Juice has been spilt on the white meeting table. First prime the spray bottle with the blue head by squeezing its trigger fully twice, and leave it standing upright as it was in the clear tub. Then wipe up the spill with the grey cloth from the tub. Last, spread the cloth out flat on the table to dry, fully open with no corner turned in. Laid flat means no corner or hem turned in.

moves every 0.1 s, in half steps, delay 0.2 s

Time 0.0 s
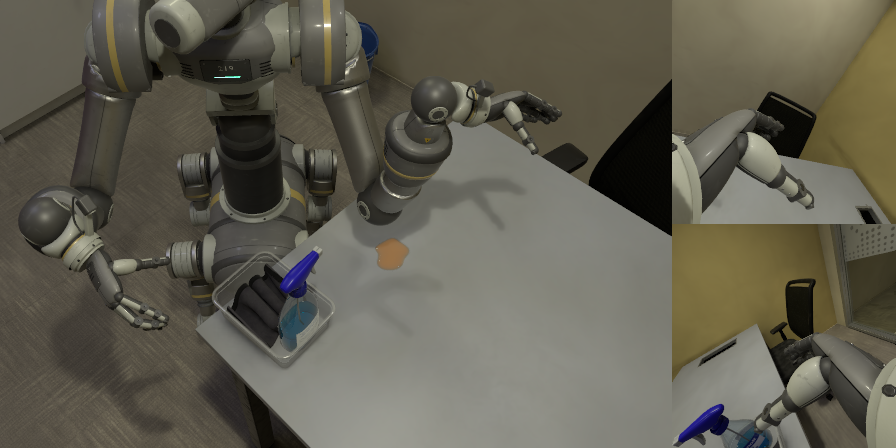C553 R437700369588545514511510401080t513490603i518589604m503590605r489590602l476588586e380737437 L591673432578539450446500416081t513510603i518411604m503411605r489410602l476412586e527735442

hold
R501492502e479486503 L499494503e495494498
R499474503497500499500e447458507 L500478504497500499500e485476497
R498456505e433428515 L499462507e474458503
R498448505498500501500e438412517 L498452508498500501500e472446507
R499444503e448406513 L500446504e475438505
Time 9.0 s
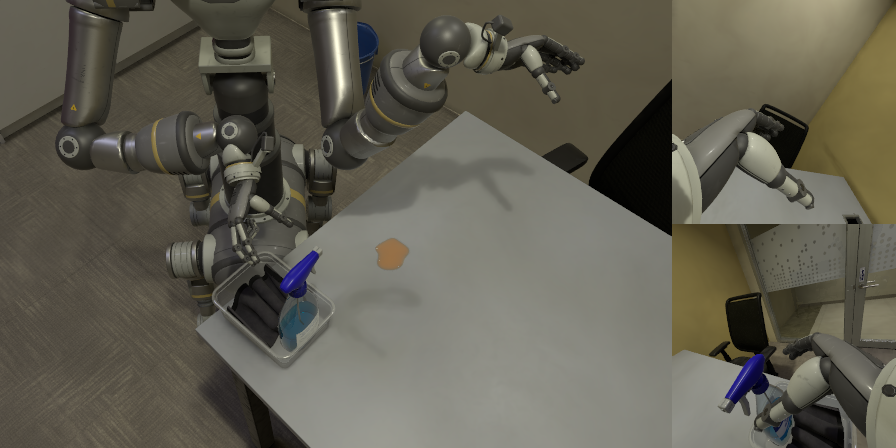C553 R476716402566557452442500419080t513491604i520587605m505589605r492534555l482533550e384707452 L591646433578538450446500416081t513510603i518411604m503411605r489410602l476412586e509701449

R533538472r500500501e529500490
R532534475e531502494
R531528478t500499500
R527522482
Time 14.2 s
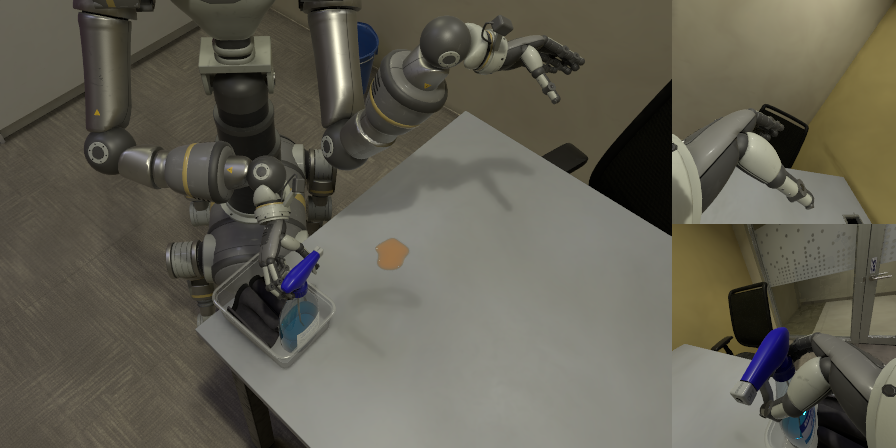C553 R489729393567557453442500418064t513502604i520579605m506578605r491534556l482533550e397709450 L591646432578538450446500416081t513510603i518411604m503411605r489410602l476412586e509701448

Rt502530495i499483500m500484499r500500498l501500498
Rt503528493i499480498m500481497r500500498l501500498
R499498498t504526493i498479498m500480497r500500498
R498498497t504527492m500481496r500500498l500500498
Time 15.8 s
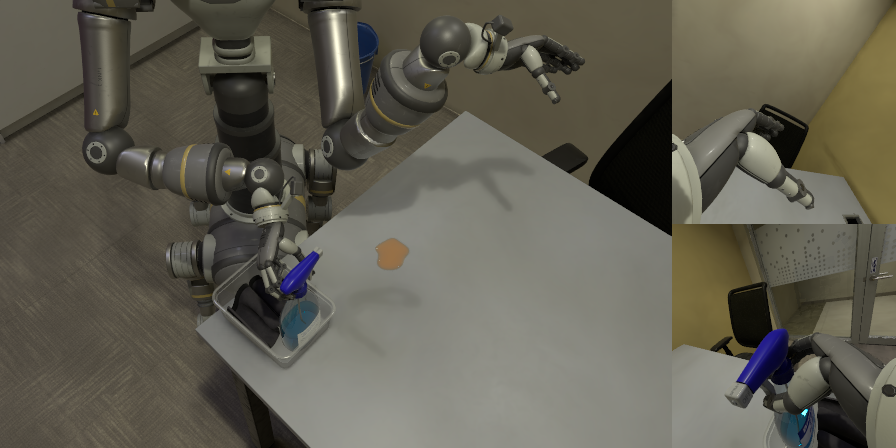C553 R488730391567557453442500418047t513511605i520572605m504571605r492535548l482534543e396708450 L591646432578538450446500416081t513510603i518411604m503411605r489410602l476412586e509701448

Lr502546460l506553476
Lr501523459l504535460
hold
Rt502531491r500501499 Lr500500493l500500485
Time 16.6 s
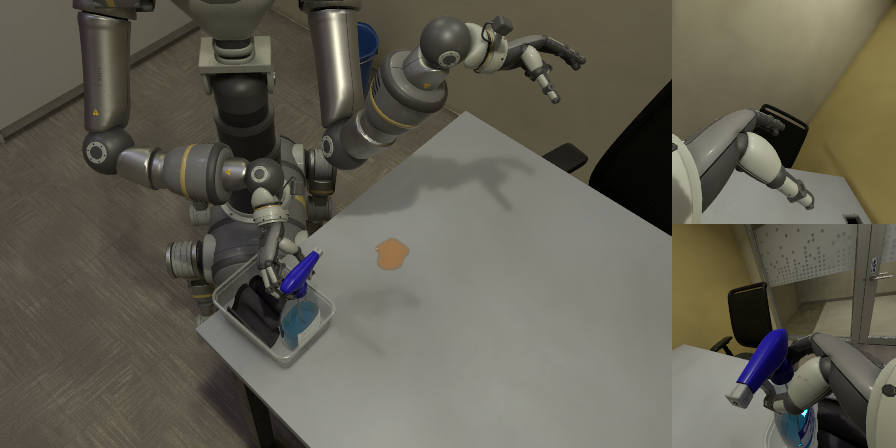C553 R488730391567558453442500418047t513511604i520572605m505571605r492536547l482535542e396708450 L590646432578538450446500416081t513511603i520411604m505411605r492467558l482468552e509701448

R502500503t500501500 L473524476507512480500t500494500i500505500m500511500e513554564
R503500505i500499500m500499500 L468532472509514474500t500495500i500504500m500505500e521560582
R503500505t500507500 L463536471510516473500i500501500m501500500e535558598
R503500505t500505500i500501500m500501500 L459542473510520473500t500488501i500506501m500505500r500500499l501500499e545548608
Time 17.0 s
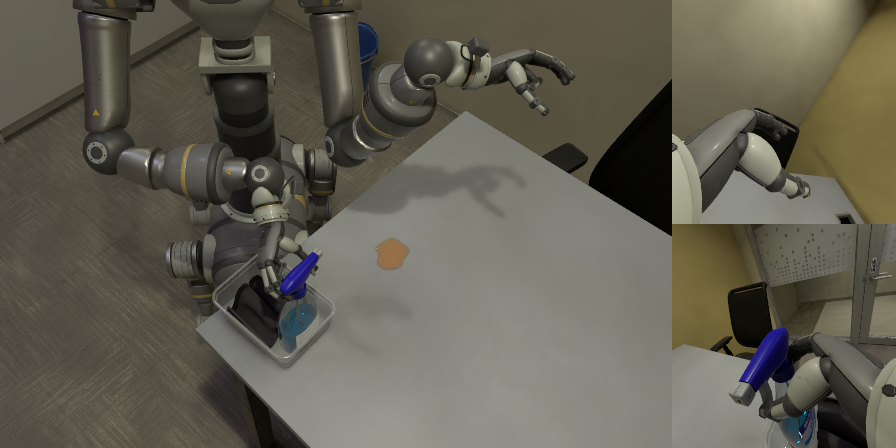C553 R488730392567557453442500418062t513501604i521576605m505576605r492535548l482535542e396709450 L585650428578531446441511420067t513501604i520422605m505422605r491467556l482467551e510709457

Rt500499500i499505500m500505500r500499503l500500502 L458548478510520473500t500498500i500501500m500502500r501500500e546540610
R495494507t500495501i499509500m500509500l501498503e493496495 L458552482513520474500t500493500i500503500m500504500e526532603
R483484514t500491500i499509499m500512499r500499506l501498505 L458554487514520476500t500503499i500499499m500499500e509526596
R466472521i499507499m500509500l500499503 L457554492514520476500
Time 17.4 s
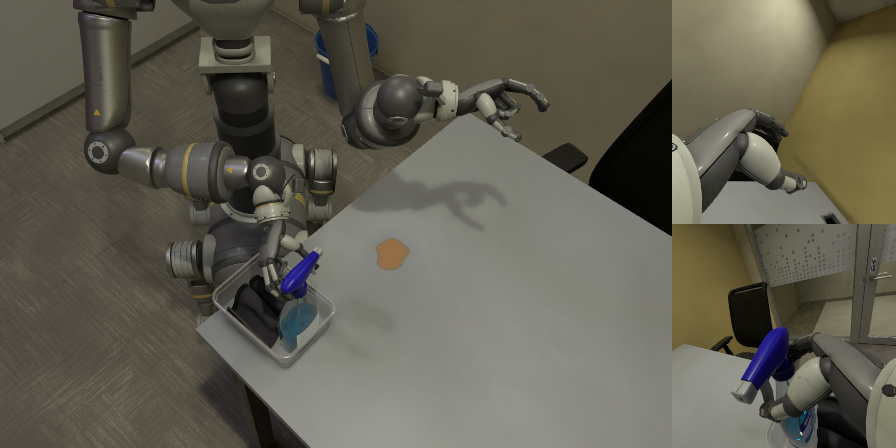C553 R489729393567557453442500418066t513501604i520581605m505580605r492534549l482535543e397709451 L576660422575520437434531431057t513495605i520426606m505425605r492467555l482467550e519720480

R452462532i500503499m500503500l500500502 L460554498516522475500r499500500
R436462534500498500500t500505500i500494501m500493500r500500502l500500503 L462554501517522477500i500499500
R421470531499496503500t500509500i500489501m500489500e418486510 L464552505517520477500
R410480524500496504500t500512500i500487501m500488500e406476512 L463550507517520477500
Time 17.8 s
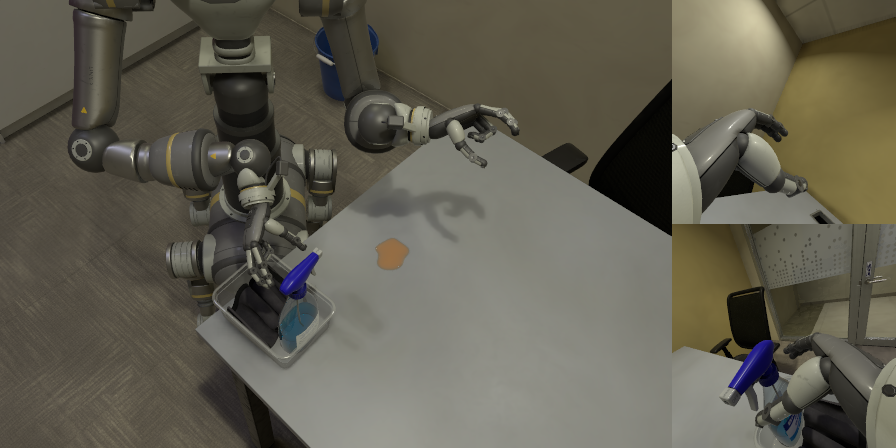C553 R480722398567557453443500418080t513493604i520589604m505590605r492534554l482533547e389708451 L567672420568515428432550447060t513497604i520425605m505424605r492467556l482467550e521724501

R403494516501494506500t500511500i500488500m500489500e402468521 L465548506518522478500
R401502512501494506500t500511500i500489500m500489500e398462528 L465546508516522479500
R402504510501494506500t500511500i500489500m500489500e400456531 L465544508516522479500
R401504508502492508500t500512500i500489500m500489500e403450536 L465540508518522478500
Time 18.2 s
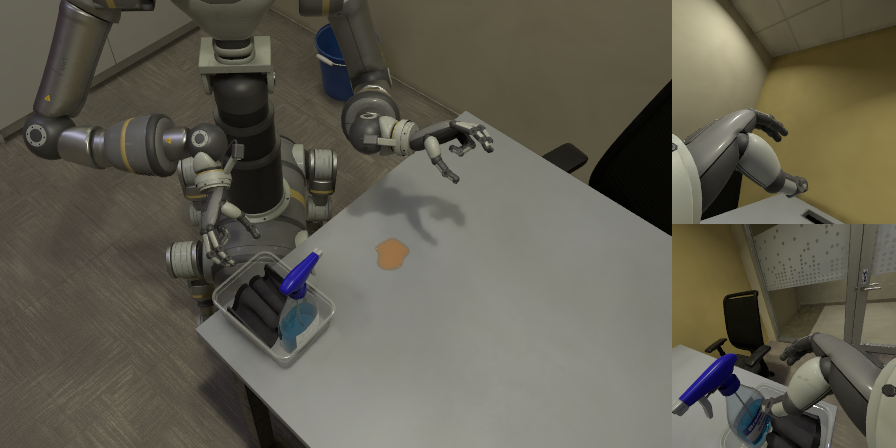C553 R460719403567560456446498416054t513507604i519573605m505575605r492534555l482533550e369703455 L558683422558514420435568465060t513497604i520424605m505424605r491467556l482467550e525723520

R401504508502492508500t500510500i500489500m500489500e406442542 L465538508518522478500
R402506510501494506500t500501500i500499500m500499500e412434548 L465538508517522481500
R402506510501494506500t501511498i500494499m500495499r500500499l500500499e418428551 L465538508517524481500
R402504510501494506500t499500500i500497500m500498500r500500501l501500500e426424551 L466536505517524481500
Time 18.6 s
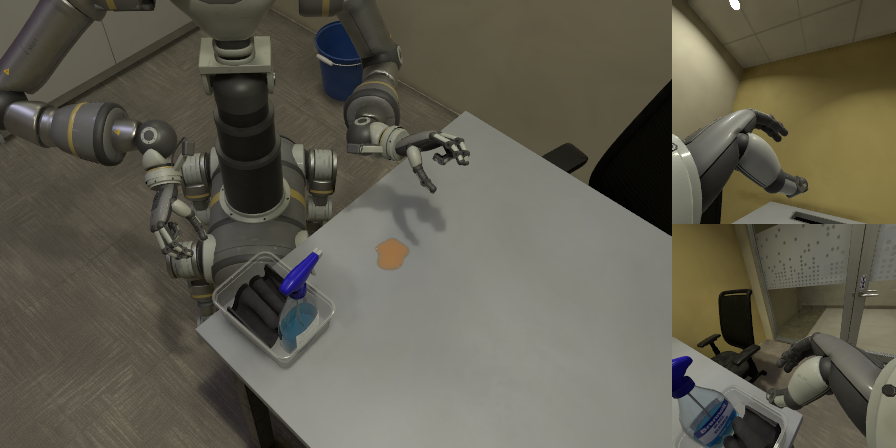C553 R438720405565564460450496413028t513520605i519560605m505561605r492534555l482533550e347692463 L550692423546516413443581485060t513497604i520424605m505424605r491467556l482467550e531717533

R401504508501494506500t500502500m500496500 L465536504517524481500
R405504508501492506500t499500500m500499500r500500501l500500501 L466534505516524484500
R415504509501494506500t501513496i500494498m500494498r500500498l500500499 L469530506514522485500
R432502506501496506500t500499500i501500500m500499500r499500500l499500500 L474522503512518489500
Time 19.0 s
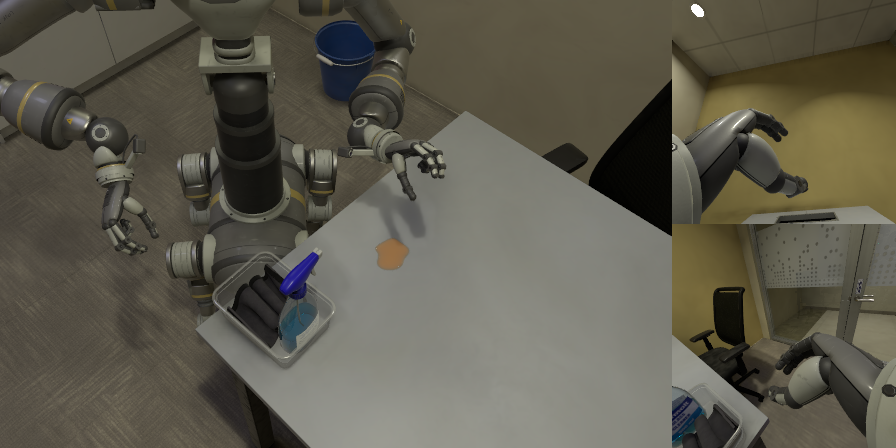C553 R416722408564568464455495411023t513522604i519557605m505559605r492534556l483533550e331676474 L542700424532523408454589506060t513497604i520424605m505424605r491467556l482467550e538711541

R454504503500496504500t500501500i500499500 L482516501509512492500
R473502501t500493502i500503501m500501501r500500501l500500501 L489510501506506494500
R488500500t500496501
hold
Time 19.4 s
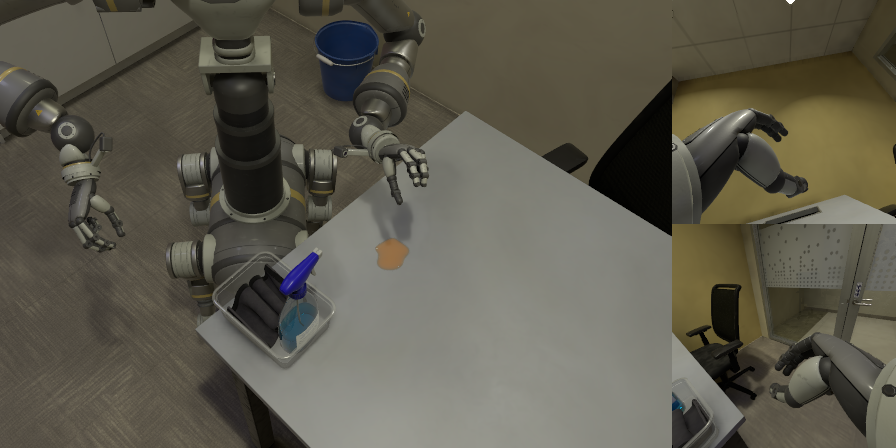C553 R404722409563570466458494409017t513526603i520555605m505557605r491534555l482533550e324664483 L537705425524528407462591517060t513497604i520424605m505424605r491467556l482467550e543706544

hold
R500500500
hold
L496500498500502500500
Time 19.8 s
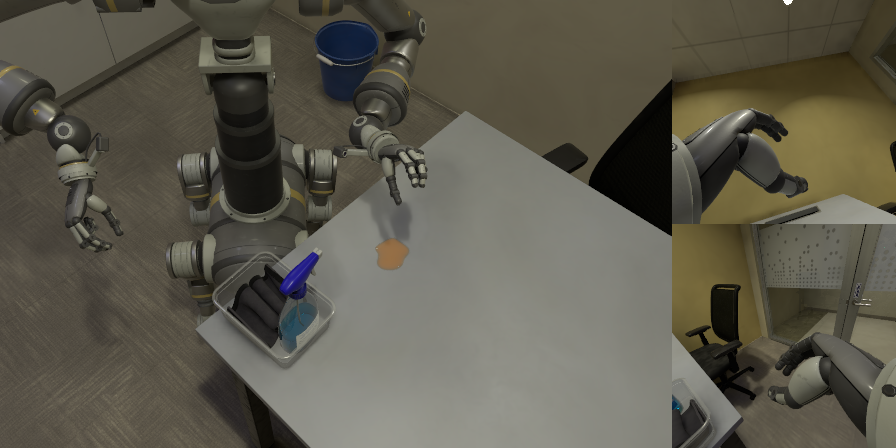C553 R402722409563570466458494409022t513522604i520556605m505557605r492534556l482533550e324663484 L536705425523528407464591519060t513497604i520424605m505424605r491467556l482467550e543705544

L486498492499508498500
L466494485498518497500
L443492477499528494500e506506483
L421492471499538489500e503510477
